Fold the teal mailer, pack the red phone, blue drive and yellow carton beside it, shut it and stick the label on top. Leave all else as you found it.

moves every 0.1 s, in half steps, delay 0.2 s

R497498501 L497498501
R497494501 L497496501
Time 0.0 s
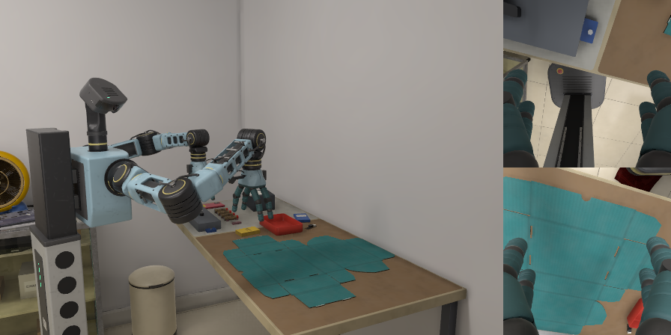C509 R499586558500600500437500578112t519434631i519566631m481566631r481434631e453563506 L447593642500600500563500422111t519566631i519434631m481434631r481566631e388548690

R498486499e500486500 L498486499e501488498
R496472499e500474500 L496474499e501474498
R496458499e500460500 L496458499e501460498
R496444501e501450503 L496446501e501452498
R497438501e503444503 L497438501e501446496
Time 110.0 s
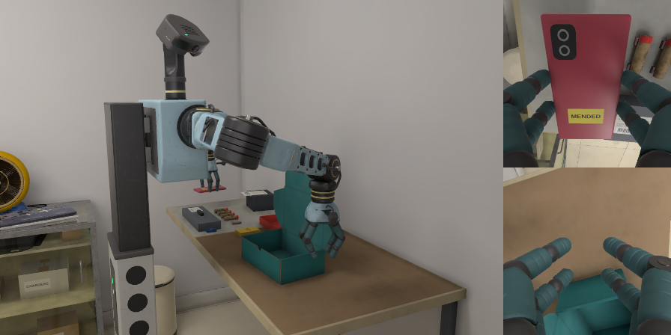C509 R544597505500600500401500483030t519477631i519523631m481523631r481477631e495521451 L448605732500600500553500415064t519539631i519458631m481458631r481539631e394521686

L566490345498458499500e501504498
L566492343498458499500e516504508
L566492343498458499500e531502515
L566492345496456499500
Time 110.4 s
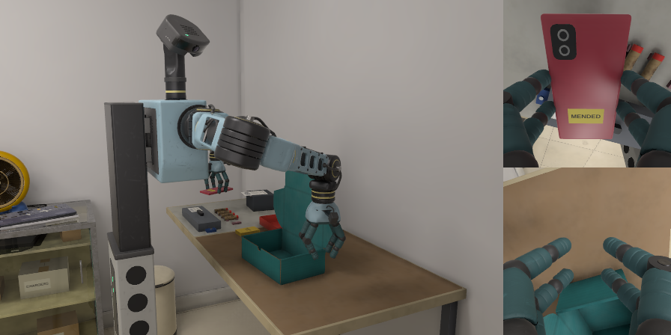C509 R544598505500600500401500483030t519477631i519523631m481523631r481477631e495521451 L459602708500600501571501430064t519539631i519458631m481458631r481539631e391521684

L566492345496456499500
L564492344496458499500
L564492342498458499500
L563492342498458499500e622498527
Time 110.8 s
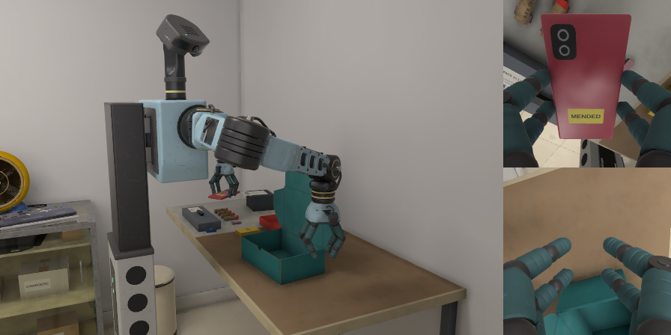C509 R544598505500600500401500483030t519477631i519523631m481523631r481477631e495521451 L470601683500600501586501449064t519539631i519458631m481458631r481539631e397521687

L556494337498458499500e635500519
L546496334498456499500e647498508
L538498333498456499500
L533498334498456499500
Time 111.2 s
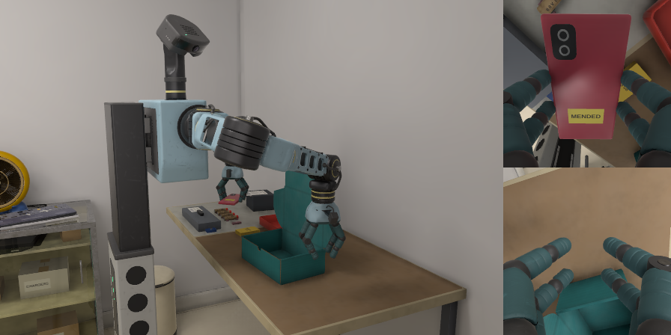C509 R544597505500600500401500483030t519477631i519523631m481523631r481477631e495521451 L480600658500600501596500471064t519539631i519458631m481458631r481539631e416522691

L537500335498458499500
L545500338496458499500
L554500341496458499500e660530421
L564500344496458499500e651526406
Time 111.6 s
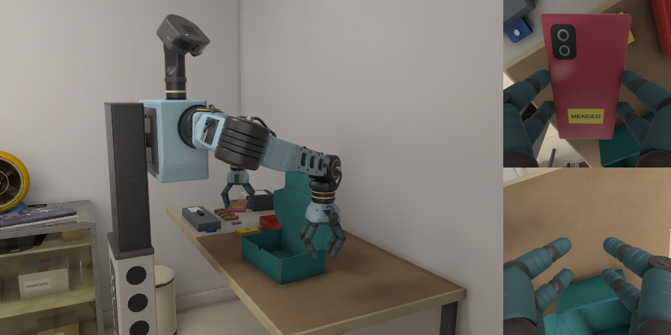C509 R544598505500600500401500483030t519477631i519523631m481523631r481477631e495521451 L486600631500600502600500495064t519539631i519458631m481458631r481539631e441523688

L568500346498458499500
L571500347498458499500
L569498346498458499500
L573500349496458499500
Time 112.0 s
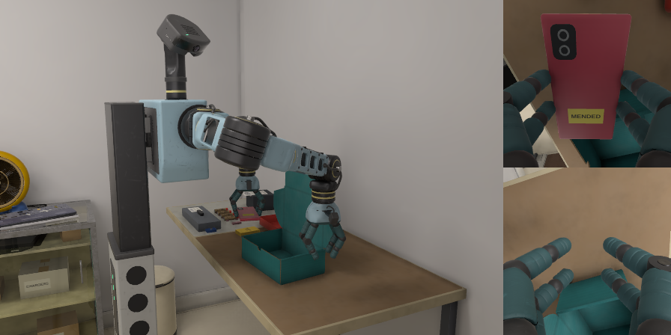C509 R544598505500600500401500483030t519477631i519523631m481523631r481477631e495520451 L496600606500600501598500519064t519539631i519458631m481458631r481539631e467528673

L578504353496464499500
L586512360497470497500
L582542384499480497500
L571576415
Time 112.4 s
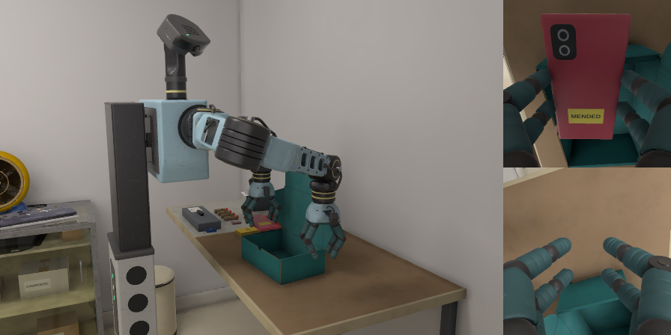C509 R544598505500600500401500483030t519477631i519523631m481523631r481477631e495520451 L508601581499600501591500541064t519539631i519458631m481458631r481539631e482533652

L548608451
L526624479
L508612494
L500590500
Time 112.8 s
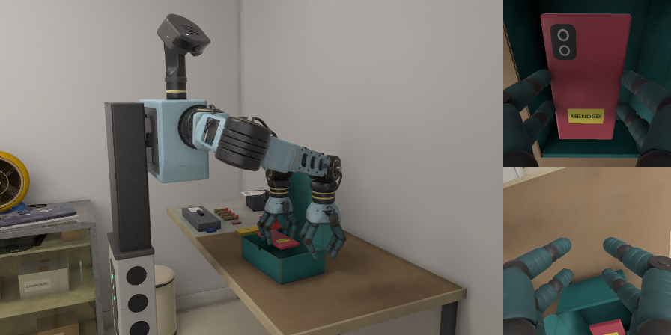C509 R544598505500600500401500483030t519477631i519523631m481523631r481477631e495520451 L520611565499600501587501549064t519539631i519458631m481458631r481539631e487539631

L498554499
hold
L498508499
hold
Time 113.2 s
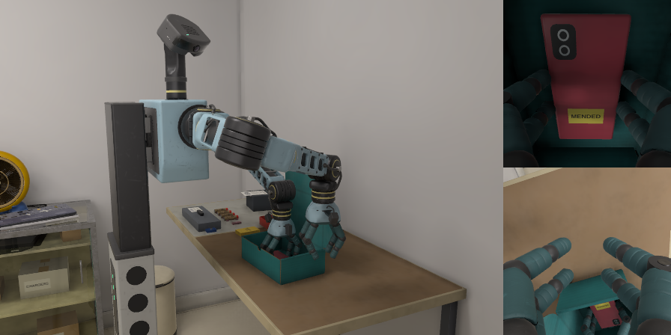C509 R544598505500600500401500483030t519477631i519523631m481523631r481477631e495520451 L522627564499600501587500549064t519539631i519458631m481458631r481539631e484547626

hold
hold
Lt500494500i500510500m500509500r500491500
Lt500499500i500499500m500499500r500499500
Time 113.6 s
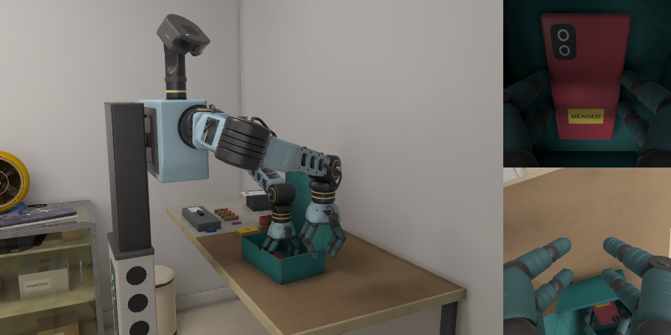C509 R544598505500600500401500483030t519477631i519523631m481523631r481477631e495520451 L522628564500600500587500549064t519539631i519458631m481458631r481539631e484547625

Lt500502500i500498500m500498500r500502500
Lt500504500i500496500m500496500r500504500
Lt500507500i500495500m500495500r500507500
Lt500506500i500495500m500494500r500507500
Li500499500m500494500r500507500
Lt500501500m500495500r500504500
L496482501r500501500
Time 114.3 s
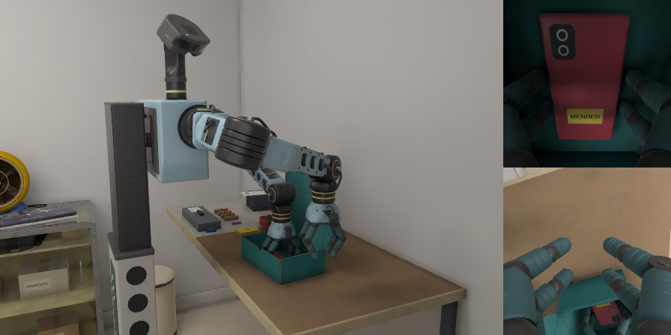C509 R544598505500600500401500483030t519477631i519523631m481523631r481477631e495520451 L522629564500600500587500549076t519546631i519453631m481454631r481545631e484547625

L496448501r500499500
L496408501m500502500
L493374502m500504500
L475366517r500499500
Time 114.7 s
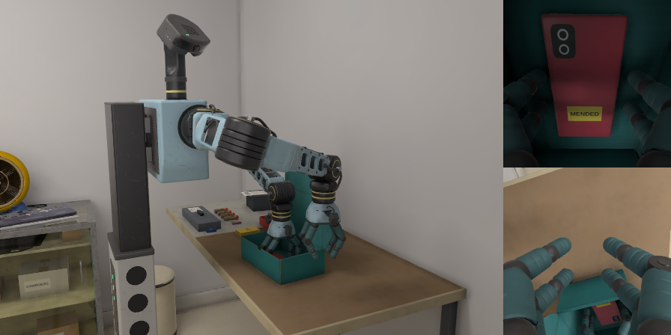C509 R544598505500600500401500483030t519477631i519523631m481523631r481477631e495520451 L522626564500600500587500549077t519547631i519453631m481449631r481548631e485546626

L444378540
L419410571
L406446601499504502500
L405476624499506502500
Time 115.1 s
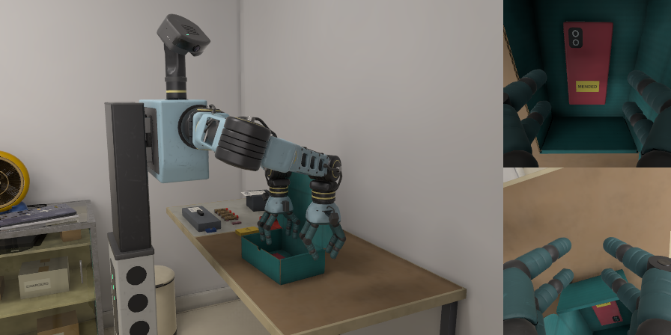C509 R544598505500600501401500483030t519477631i519523631m481523631r481477631e495520451 L519606566501600500587499549077t519547631i519453631m481453631r481547631e487537635

L406494633501508503500
L407502637
L409504638501506503500
L422504642501508503500
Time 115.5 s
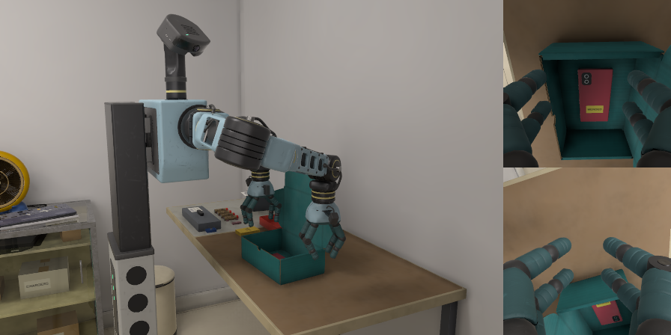C509 R544598505500600501401500483030t519477631i519523631m481523631r481477631e495520451 L505599584501600499588499547077t519547631i519453631m481453631r481547631e480532656

L447504649501508503500e380470605
L475504654501508503500
L503504658501506503500
L522504658501506503500
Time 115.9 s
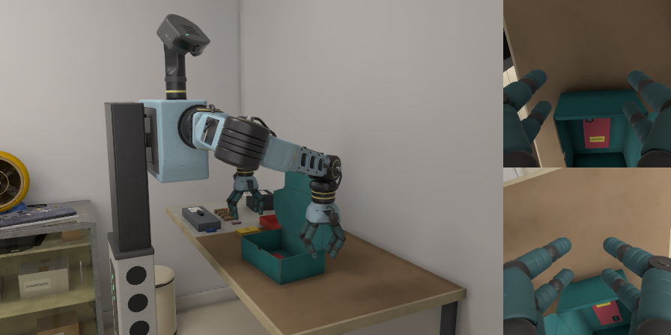C509 R544598505500600501401500483030t519477631i519523631m481523631r481477631e494520451 L493600607501600500590499543077t519547631i519453631m481453631r481547631e462529677

L532506661502506501500
L536504660502508501500
L536504660502508501500
L536504660502506501500
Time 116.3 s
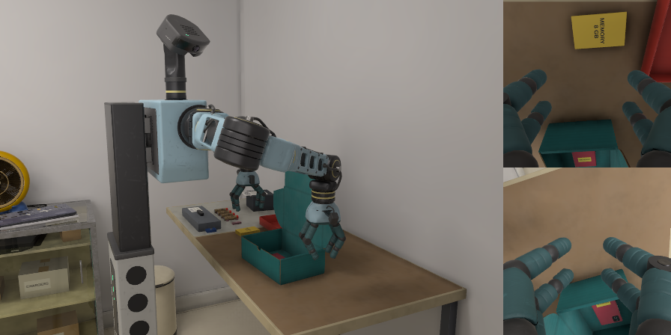C509 R544598505500600501401500483030t519477631i519523631m481523631r481477631e494521451 L496601633500600499592500540077t519547631i519453631m481453631r481547631e445525687

L537504658503506499500e468488508
L536504660503506499500
L536504660503508499500
L535504658
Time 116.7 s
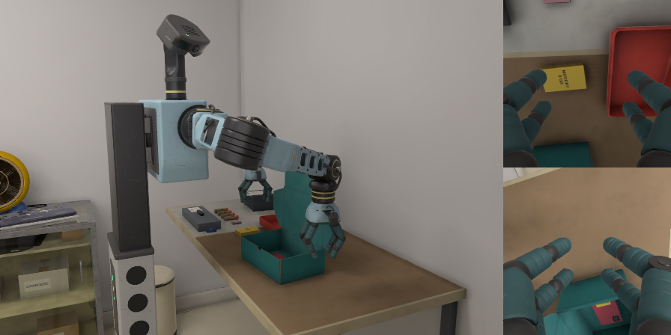C509 R544598505500600500401500483030t519477631i519523631m481523631r481477631e494521451 L502601659499600499593501536077t519547631i519453631m481453631r481547631e436524689

L534504649501506498500
L529504632503506499500
L524502608
L515500573503504499500
